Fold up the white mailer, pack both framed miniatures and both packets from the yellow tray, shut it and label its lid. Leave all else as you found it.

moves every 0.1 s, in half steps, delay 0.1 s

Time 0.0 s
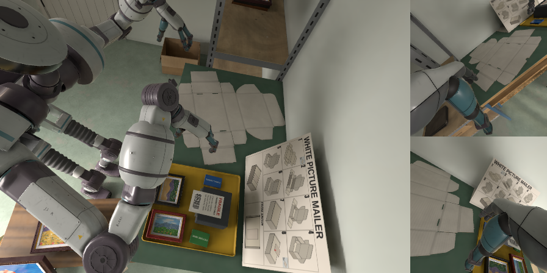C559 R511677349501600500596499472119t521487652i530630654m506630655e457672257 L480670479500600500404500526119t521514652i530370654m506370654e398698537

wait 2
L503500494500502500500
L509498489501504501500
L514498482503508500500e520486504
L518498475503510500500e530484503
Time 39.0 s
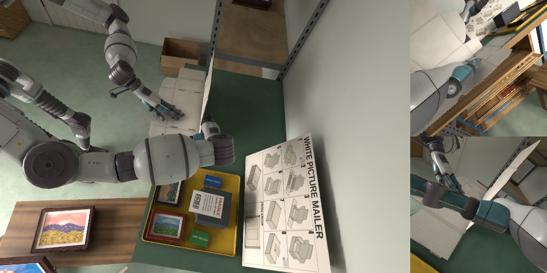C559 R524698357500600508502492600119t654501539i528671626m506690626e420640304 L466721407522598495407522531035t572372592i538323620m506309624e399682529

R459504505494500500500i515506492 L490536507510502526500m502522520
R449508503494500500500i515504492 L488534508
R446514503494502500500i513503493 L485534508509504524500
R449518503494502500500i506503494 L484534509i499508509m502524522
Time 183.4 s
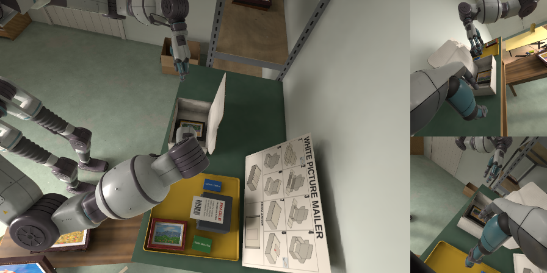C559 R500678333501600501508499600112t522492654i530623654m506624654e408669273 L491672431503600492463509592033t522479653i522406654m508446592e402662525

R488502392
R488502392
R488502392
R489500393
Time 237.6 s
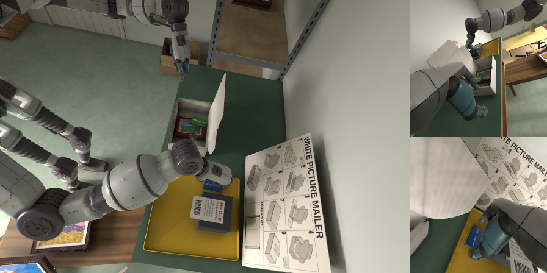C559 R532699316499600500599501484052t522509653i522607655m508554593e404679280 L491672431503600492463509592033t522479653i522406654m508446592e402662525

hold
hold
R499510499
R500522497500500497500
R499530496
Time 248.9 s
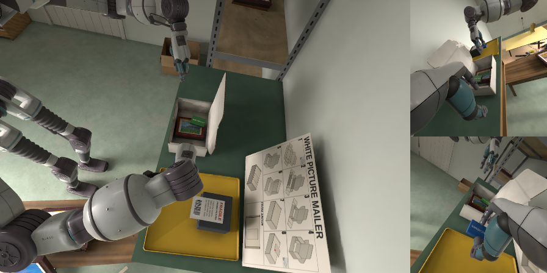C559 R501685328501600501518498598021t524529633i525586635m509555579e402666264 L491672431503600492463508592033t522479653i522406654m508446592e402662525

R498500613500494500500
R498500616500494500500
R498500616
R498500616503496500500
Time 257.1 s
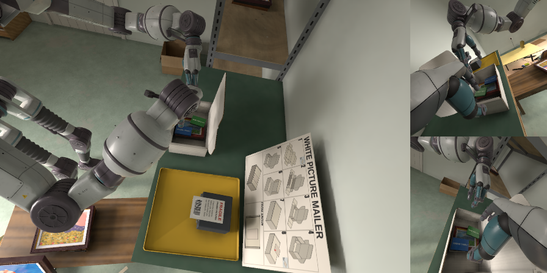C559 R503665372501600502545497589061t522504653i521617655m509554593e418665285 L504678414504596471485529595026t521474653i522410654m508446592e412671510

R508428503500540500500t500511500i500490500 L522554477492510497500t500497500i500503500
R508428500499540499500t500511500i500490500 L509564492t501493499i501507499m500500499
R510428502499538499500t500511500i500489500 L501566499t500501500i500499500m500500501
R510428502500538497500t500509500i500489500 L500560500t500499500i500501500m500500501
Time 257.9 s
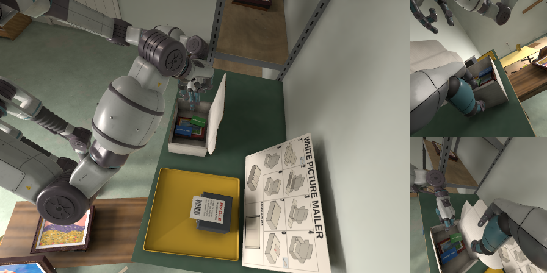C559 R508636372503600502586496551024t522528653i522590655m509554593e428653288 L508699409503594466492534594014t521466653i523417654m509445590e411680500

R540462499499538499500t500499500i500498500m499500500 L501538501m500500503
R554474497499538499500t500501501i500499500m500500501 L500538500
R564484496499540499500t500504500i500495500m500500501 Lm500502505
R571490495500540500500t502520496i503480495m501500496 Lm500503507
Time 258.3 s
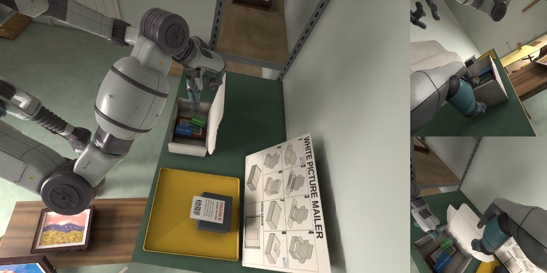C559 R516627371504600501597496525020t522530653i523586654m508554593e433646293 L508699409505594466492534594021t521470653i523414654m509444588e410681500

R575496493499540499500t500499500i500501500m500500501
R571502495499540499500t499492502m500500502e521454514 Lm500503508
R561510496500540497500i498513503e518454505 L501536501500500506500
R541518495500540497500e511468503 Lm499503508
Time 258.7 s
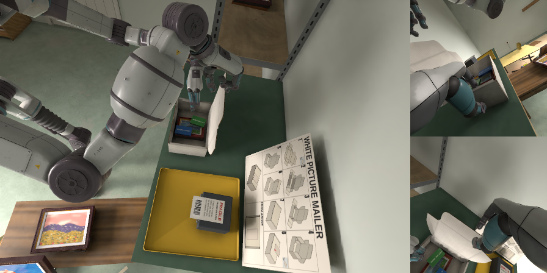C559 R529627370504600500600496497016t522532653i523584654m509554593e438639299 L508699409505594466492534594020t521470653i522414654m509445589e410681500

R524534500500540497500e507482499 Lm499502507
R513540502500540494500e503492500
R506546500500540494500e501506507 Lm500502508
R503546503500538497500e501500507
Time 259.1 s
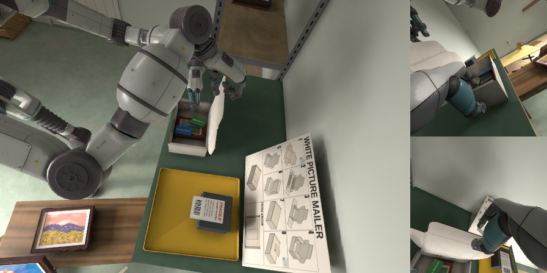C559 R532633369507600500595493469021t521530654i523586655m509554593e440634299 L508699409506594466492534594020t521470653i523414654m508445590e410681500

R501544501501536499500e504494507 Lm500502509
R504528502501524499500e504494504 Lm500502509
Re501500504 Lm500502509
hold
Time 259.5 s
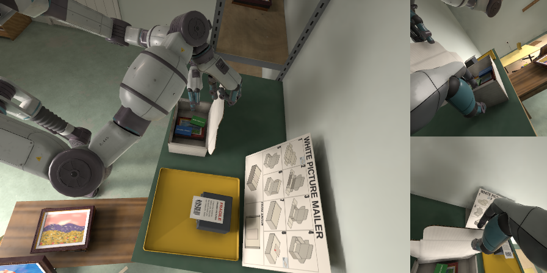C559 R531639369509600500586492450021t521530654i523586655m509554593e440635300 L508699409506594466492534594019t521470653i522414654m508446591e410681500

L500540500
R508506500499500501500 Lm500501508
hold
R507504502t500506500i500497500
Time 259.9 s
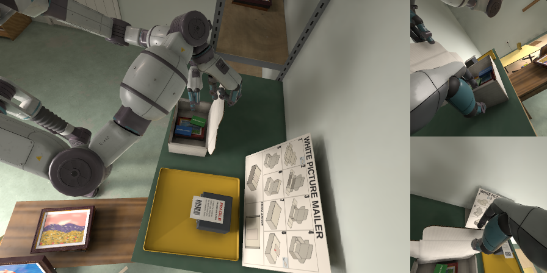C559 R532639369509600499586492450021t521530654i523586655m509554593e440634301 L508699409506594466492535594019t521470653i522414654m509447592e410681500

Rt500508500i500495500
hold
Rt500506500i500495500
Rt500505500i501495500 Lm500500508
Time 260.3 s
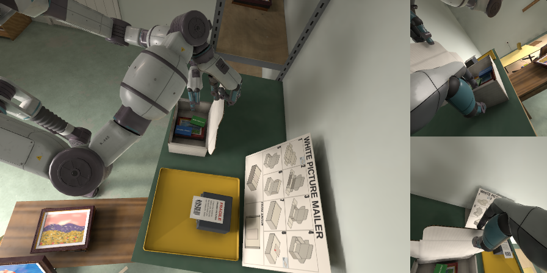C559 R531639369509600499586492450011t521537654i523582655m509554593e440634301 L508699409506594466492535593019t521470653i522414654m509447592e410681500

Rt500505500i501495500
Rt500505500i501495500
Rt500505500i500495500 Lm499500508
Rt500505500i500495500
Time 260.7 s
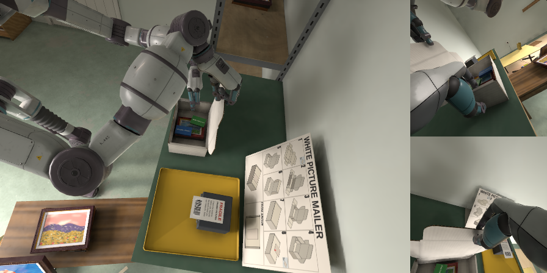C559 R531639369509600499586492450002t522543654i524576655m509554593e440634301 L508699409506594466492535593019t521470653i522414654m509447592e410681500

Rt500505500i501495500
Rt500505500i501495500
Rt500505500i501495500 Lm500501507
Rt500502499i500499499
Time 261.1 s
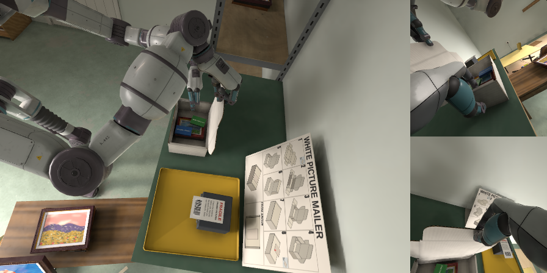C559 R531639369509600499586492450000t522548654i525571655m509554593e440634301 L508699409506594466492535593020t521470653i522414654m508447592e410681500

Rt501514494i502486494m500500497
Rt503528487i505473487m500499496
Rt505536482i507465482m500499496
Rm500500496
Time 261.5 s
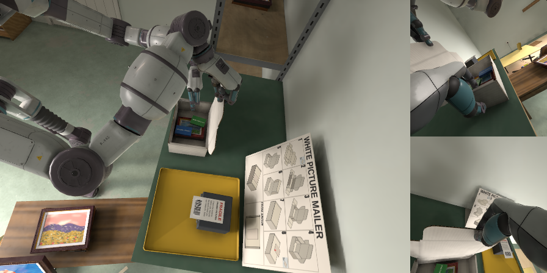C559 R531639370509600499586492450000t521551652i525568654m509554590e440634301 L508699409506594466492535593019t521470653i522414654m509447592e410681500

Rm500500496 Lm500500507
Rm500500496
Rm500500496
Lm499500506
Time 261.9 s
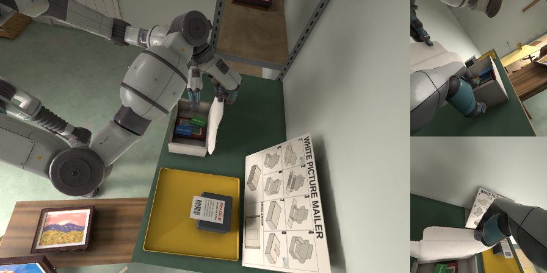C559 R531639370509600499586492450000t521551652i525568654m509554585e440634301 L508699409506594466492535593020t521470653i522414654m509447592e410681500

Rm500500496
hold
R510504499m500501497 Lm500501507
R513504499
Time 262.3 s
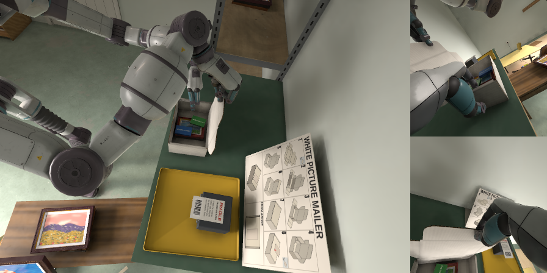C559 R532639370509600499586492450000t521551652i525568654m509554581e440634301 L508699409506594466492535593020t521470653i522414654m508446592e410681500

hold
Rm500501498
hold
hold
R503506500498500486500t506532485i506469485
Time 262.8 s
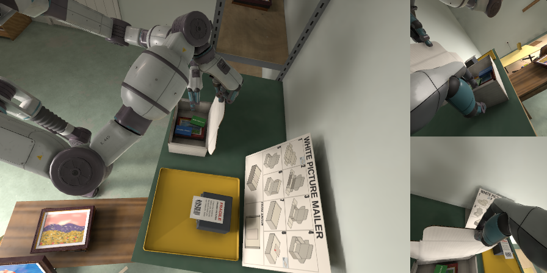C559 R532639369509600499586492450000t521551652i525568654m509556578e440634301 L508699409506594466492535593020t521470653i522414654m508446592e410681500

R500506500498500472500t506527488i505474488
R497506500497500464500t505524490i504477490
R497508500496500463500t505521491i504479491
R496508501497500462500t504520492i502481492e478526464
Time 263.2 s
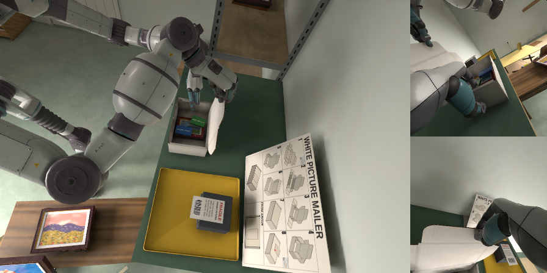C559 R532639369527596498583475450000t522551652i527568655m509556578e437638297 L508699409506594466492535593020t521470653i522414654m508446592e410681500

R494510500497500462500t503518493
R493510501499502463500t503517494i500482493
R492510500497502464500i503483493 Lm500502508
R490512498496502463500t506517494
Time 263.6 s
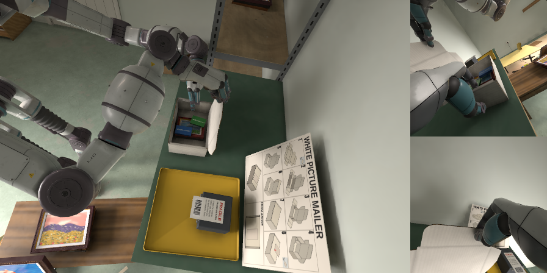C559 R530639370554584496572451451000t520551652i525569655m509556578e431646289 L508699409506594466492535593020t521470653i522414654m508446592e410681500

R490512498496500463500i503483493e477526472
R487514498497502462500e476524473
R486518499496502460500t506516494i503484494e476526476 Lm500501507
R486520499496502460500
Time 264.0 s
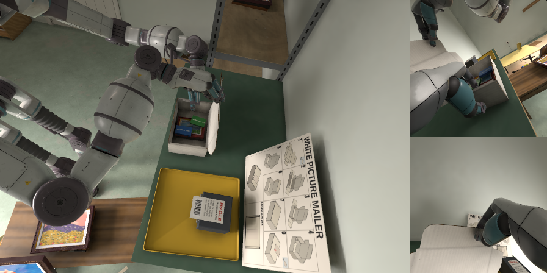C559 R527640370572570494559435452000t520551652i525569655m509556578e428649285 L508699409506594466492535593019t521470653i522414654m509447592e410681500

R487522498496502460500
R489524497497502462500
R487526498496502463500e478528491
R483538499498502474500e480526493
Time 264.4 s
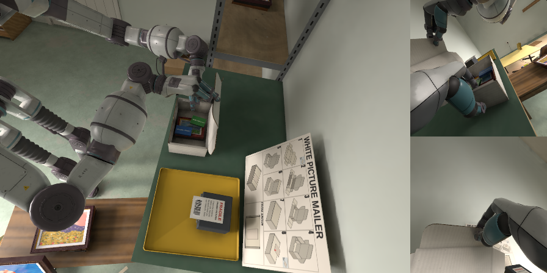C559 R522642371587549493540421454000t521551652i526570655m509556578e423656282 L508699409506594466492535593019t521470653i522414654m509447592e410681500

R480552499499502487500e480526493 Lm499500506
R487566498t506514495e482530498
R497572497e482530501
R506554497
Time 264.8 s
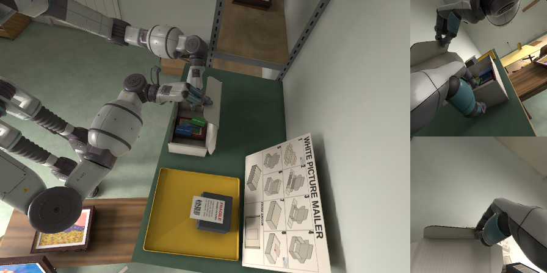C559 R517649371591540492533417454000t522552652i526569655m509556578e419660281 L508699410506594466492535593020t521470653i522414654m508446592e410681500

hold
R511516498
R511516498 Lm500501506
R511520498t504512496i501488496
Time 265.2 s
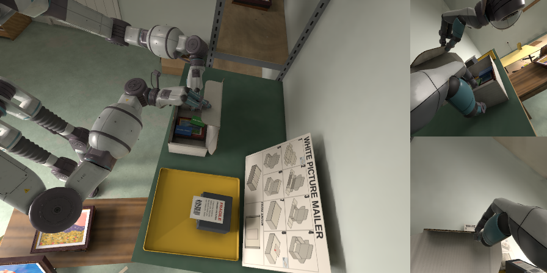C559 R517653371592539492532417455000t521550653i526569654m509556578e418663281 L508699409506594466492535593020t521470653i522414654m508446592e410681500

R521538497t501504499i500496499
R531558496t500499500i500501500e495512507 Lm500501506
R540560496e498510507
R538546495i500498499e501506507
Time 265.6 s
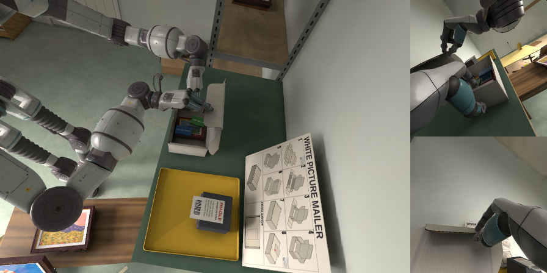C559 R520658371592539492532417455000t520546654i526574656m509556578e417664282 L508699410506594466492535593020t521470653i522414654m508446592e410681500

R523526495500500506500t502502499
R503506494500500508500t502501499i500497498
R483486496501502513500t502495499i499500498m500499504
R473470500502502517500t502490499i498505498m500498508
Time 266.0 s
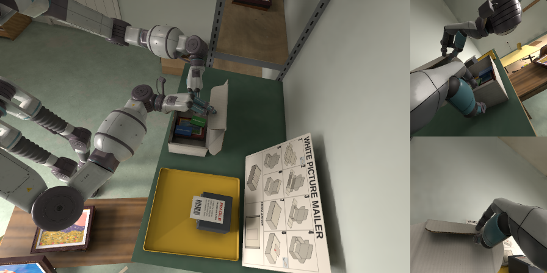C559 R521660371591541492534417455002t521544653i526576655m509556578e417665282 L508699409506594466492535593020t521470653i522414654m508446592e410681500

R473456503502500520500t501485499i497511499m500499510e509480492 Lm500501507
R474450502502500520500t500489500i496512499m500499509e515472492
R460450501501500518500t499495500i496510499m500500503e509476492
R446462495501498518500t499500501i499502501m500500503e499486484 Lm500501507
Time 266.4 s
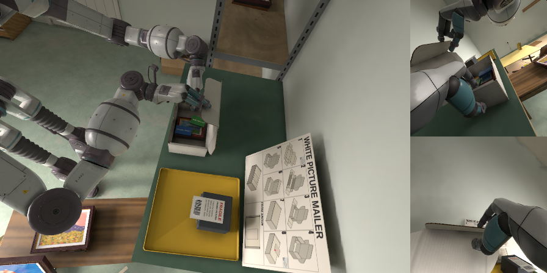C559 R514650371585552493543422454020t522530653i522587654m509554590e419661280 L508699409506594466492535593019t521470653i522414654m509447592e410681500

R454482461499492520500i500498501m500501503e476482444
R474504424496484522500i501496501e449472400
R493518395495478524500i500496500e426458372
R502526387495476524500i500498500e414448370
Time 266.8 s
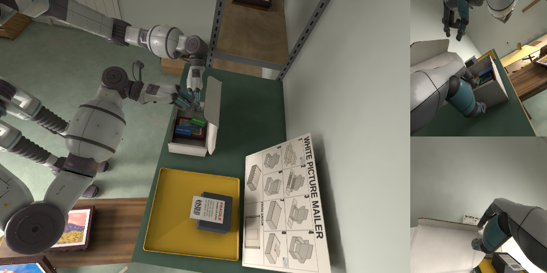C559 R504647362578563498557428459020t521531653i523587655m509554592e414657270 L508699409506594466492535593020t521470653i522414654m509446592e410681500

R508530387496476525500e406442374
R510530393499476525500e406438388
R520530406509480527500e422444414
R530528423520488528500e445452440
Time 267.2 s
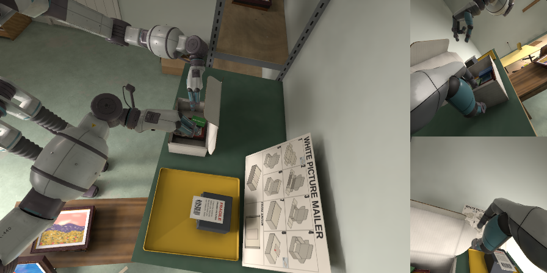C559 R504653340566575508573438471019t521531653i522586655m509554593e397646245 L508699409506594466492535593020t521470653i522414654m509447592e410681500

R538524446526494528500e468466465
R541520462530498527500e485478481
R542518475531500525500
R542520478531502525500
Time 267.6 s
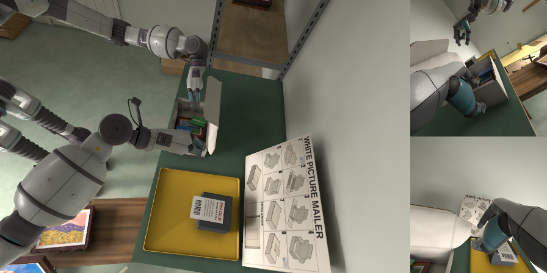C559 R510657330549583527585462464019t521531653i522586655m509554593e389638237 L508699409506594466492535593020t521470653i522414654m509447592e410681500

R542518483530504524500
R543516488529506523500
R543518491530506521500
R543518491532506523500 Lm499500508
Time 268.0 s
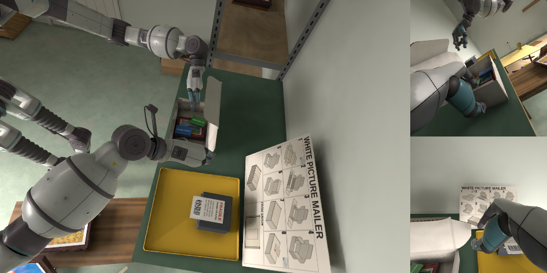C559 R516660328538583542588482456019t521531653i522586655m509554593e390638238 L508699409506594466492535593020t521470653i522414654m509447592e410681500

R543518491532506523500e517494509
R541518492530506521500
R542518489530506521500
R537522490527506521500
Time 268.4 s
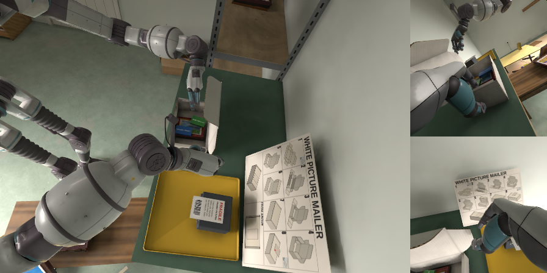C559 R524663326526575560587509451019t521531653i522586655m509554593e395638240 L508699409506594466492535593020t521470653i522414654m508446592e410681500

R527512494518504514500 Lm500501507
hold
hold
R506506500500500500500
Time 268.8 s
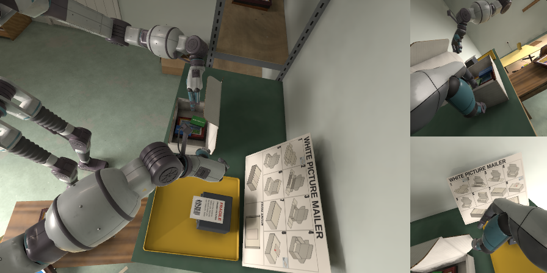C559 R526663326523572566585518451019t521531653i522586655m509554593e396638242 L508699409506594466492535593020t521470653i522414654m508446592e410681500

hold
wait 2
Lm500501507
R506508500
R504510502
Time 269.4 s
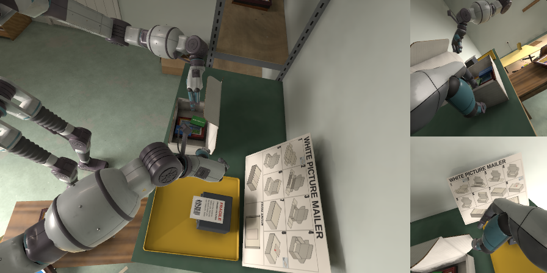C559 R526663326523571566585518451019t521531653i522586655m509554593e396639241 L508699409506594466492535593020t521470653i522414654m509446592e410681500

hold
hold
hold
R505518517499502501500t500504500i500497500
R501532534500504503500t500505500i500496500
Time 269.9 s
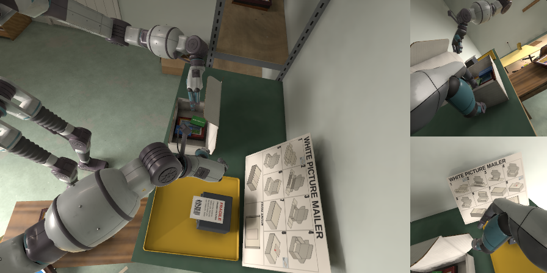C559 R526664326524571566585518451019t521531653i522586655m509554593e396639241 L508699409506594466492535593020t521470653i522414654m509446592e410681500

R498542545500506503500t500505500i500496500
R498538542500506503500t500505500i500495500
R502528528t500505500i501495500
Rt500505500i501495500
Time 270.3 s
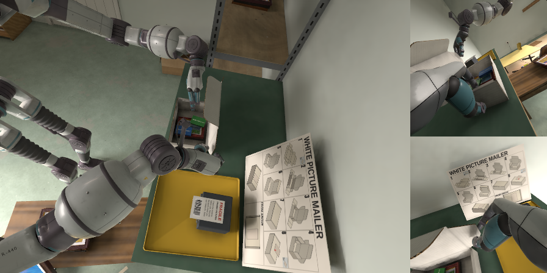C559 R525671334525572565583519448010t521537653i523580655m509554593e398643245 L508699409506594466492535593020t521470653i522414654m509446592e410681500

Rt500505500i501495500
R506504500t500505500i500496500
Rt500505500i500495500
Rt500505500i500495500
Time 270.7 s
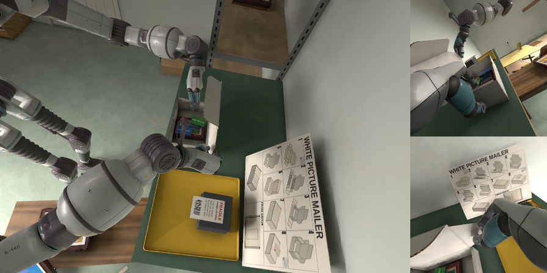C559 R525671335525572565583519447001t522543654i524575655m509555593e398644246 L508699409506594466492535593020t521470653i522414654m509446592e410681500

Rt500505500i501495500 Lm500502507
Rt500505500i501495500
Rt500505500
Rt501513495i502487495m500500498
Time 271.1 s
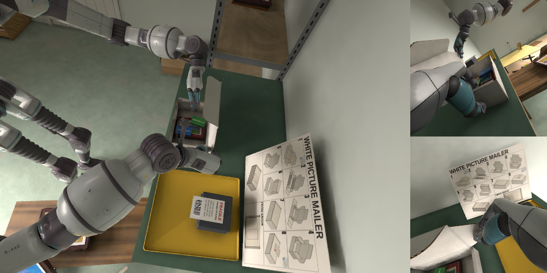C559 R525671335525572565583519447000t522548654i525570656m509555593e398644246 L508699409506594466492535593019t521470653i522414654m509447592e410681500

Rt503526488i505474488m500499496
Rt505536481i507464480 Lm499501507
Ri507466482m500500496
Ri507466482m500500496
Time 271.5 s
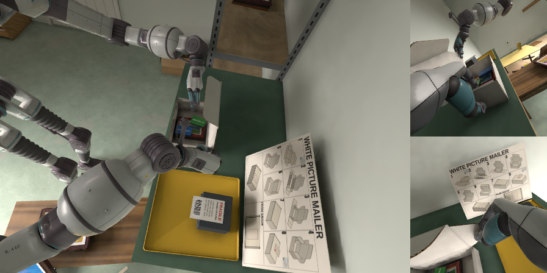C559 R525671335525572565583519448000t521551652i525567654m509554589e398644246 L508699409506594466492535593019t521470653i522414654m508447592e410681500

R504504499499502499500t505532485i506468484m500500496 Lm500500508
R493504501496514496500t505528488i505472487m500500496
R481506503495528491500t504525490i504475489m500500496e489514500 L500540500
R474506507493536490500t504522491i504477490m500500496 Lm500500507
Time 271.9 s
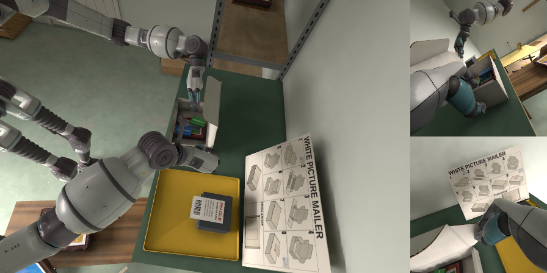C559 R524671335530572562580516442000t521551653i526567655m509554584e398645246 L508699409506594466492535593019t521470653i522414654m508447592e410681500

R473506509492536491500t503521492i502479491m500500496
R473506512492536500500t503520492i503480492m500501497
R471506513491534508500i504481492
R477504519492532518500t504519493m500501499
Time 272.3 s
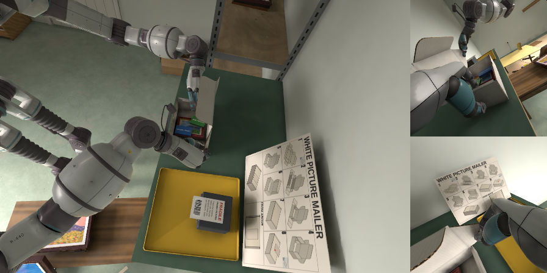C559 R518671336547573549564510423000t520550653i525568655m509555579e397649248 L508699410506594466492535593020t521470653i522413654m509446592e410681500

R480502526495530524500t504518493i502482492e556496546
R487500533499530525500i501482492
R491500538505530523500t505517494i502482493
R498498540510530520500t506516494i503482493
